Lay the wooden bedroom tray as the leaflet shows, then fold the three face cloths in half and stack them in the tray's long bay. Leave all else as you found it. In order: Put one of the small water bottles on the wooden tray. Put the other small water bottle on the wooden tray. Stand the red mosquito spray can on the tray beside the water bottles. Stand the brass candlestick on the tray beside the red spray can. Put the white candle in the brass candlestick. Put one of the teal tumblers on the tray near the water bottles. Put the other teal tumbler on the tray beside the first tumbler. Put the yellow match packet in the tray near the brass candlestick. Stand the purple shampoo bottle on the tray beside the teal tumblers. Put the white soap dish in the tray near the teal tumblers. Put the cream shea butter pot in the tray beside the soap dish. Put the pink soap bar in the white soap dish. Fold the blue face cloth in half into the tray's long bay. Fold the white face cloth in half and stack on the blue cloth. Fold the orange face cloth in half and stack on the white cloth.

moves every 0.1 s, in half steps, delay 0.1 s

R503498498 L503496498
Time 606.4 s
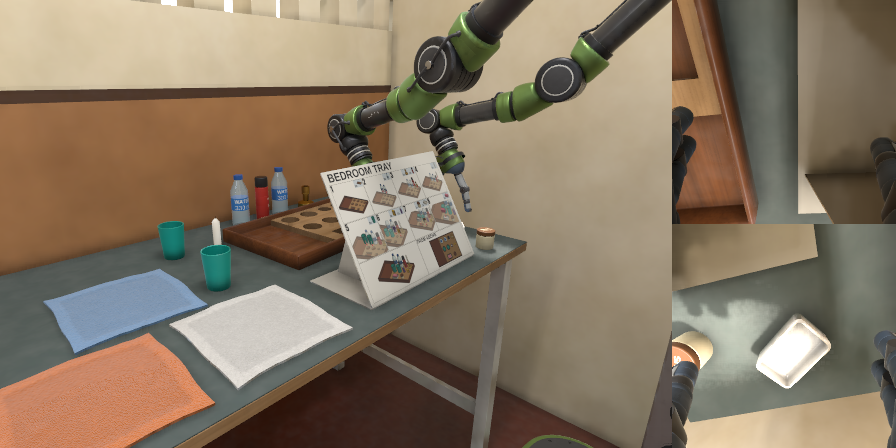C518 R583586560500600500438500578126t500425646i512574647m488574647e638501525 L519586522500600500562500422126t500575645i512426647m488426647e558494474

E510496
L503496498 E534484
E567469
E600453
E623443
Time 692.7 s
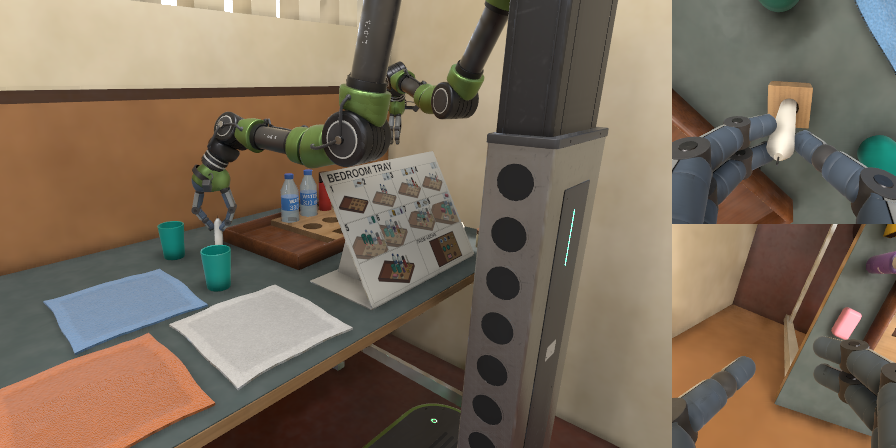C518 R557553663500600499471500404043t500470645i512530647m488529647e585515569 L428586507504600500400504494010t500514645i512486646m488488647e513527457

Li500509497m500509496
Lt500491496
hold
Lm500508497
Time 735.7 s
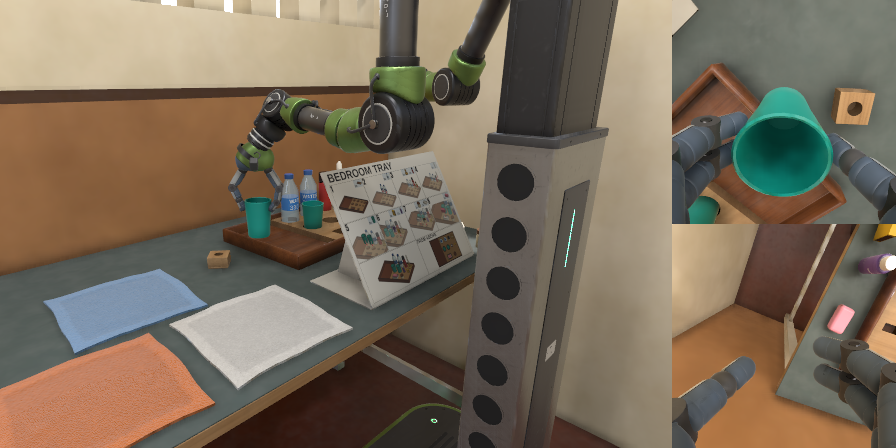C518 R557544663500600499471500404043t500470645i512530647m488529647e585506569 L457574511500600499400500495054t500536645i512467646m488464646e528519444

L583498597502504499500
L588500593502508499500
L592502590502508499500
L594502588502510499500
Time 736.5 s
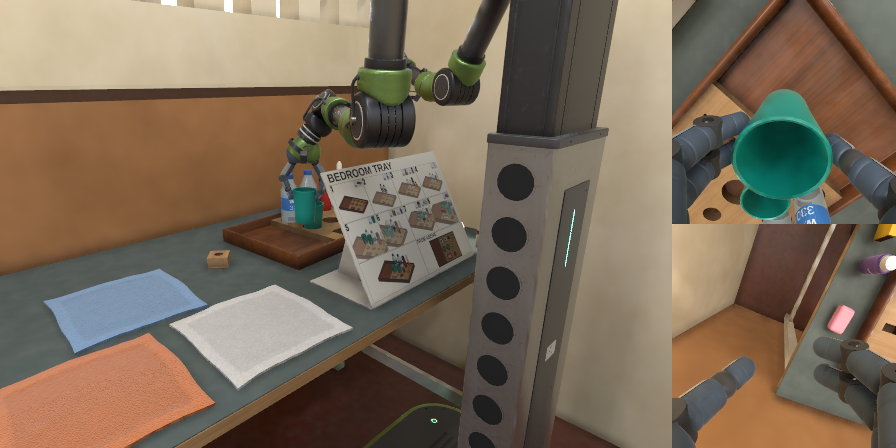C518 R557544663500600499471500404043t500470645i512530647m488529647e585506569 L484575539499600499400499502054t500536645i512467646m488464646e523519456

L594502588502508499500
L593504587502508499500
L586504588502508499500
L568504592500508500500
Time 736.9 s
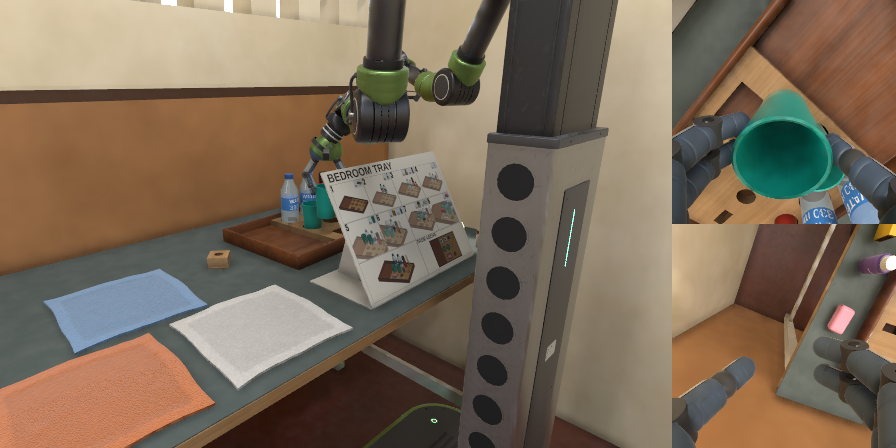C518 R557544663500600499471500404043t500470645i512530647m488529647e585506569 L498575553499600500400499507054t500536645i512467646m488464646e524517466

L548506598
L519508604500504500500
L494512609
L476520606502502499500
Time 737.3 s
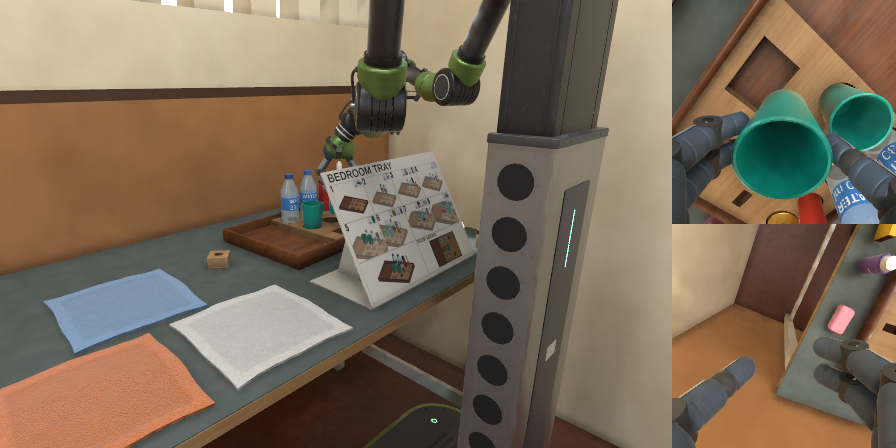C518 R557544663500600499471500404043t500470645i512530647m488529647e585506569 L503577569499600499400499509054t500536645i512467646m488464646e524512482

L465530596
L469538570
L475542542
L486532517
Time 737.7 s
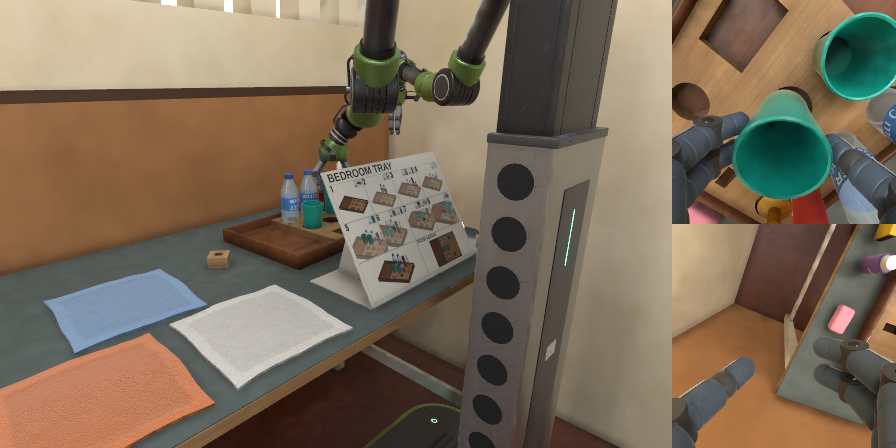C518 R557544663500600499471499404043t500470645i512530647m488529647e585506568 L498583582500600499401500510054t500536645i512467646m488464646e522504497

hold
hold
hold
hold
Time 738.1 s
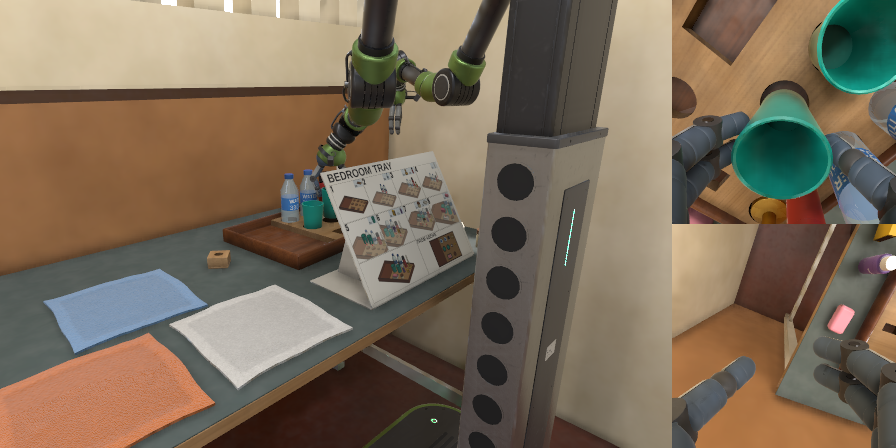C518 R557544663500600499471499404043t500470645i512530647m488529647e585506568 L498585583500600500401500510054t500536645i512467646m488464646e522503499

L499498498
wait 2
L501500494
L500500490
L498502488
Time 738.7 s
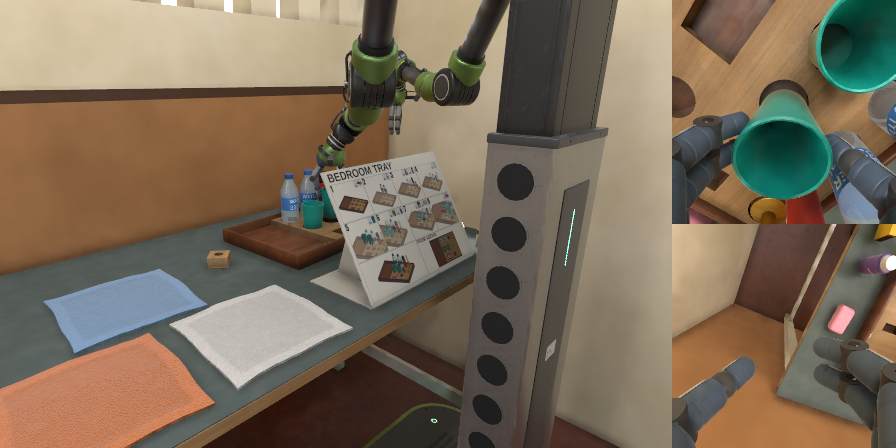C518 R557544663500600499471499404043t500470645i512530647m488529647e585506568 L497585583500600500401500510054t500536645i512467646m488464646e522503499

L500504490
L499508493
L501510494
L499510496
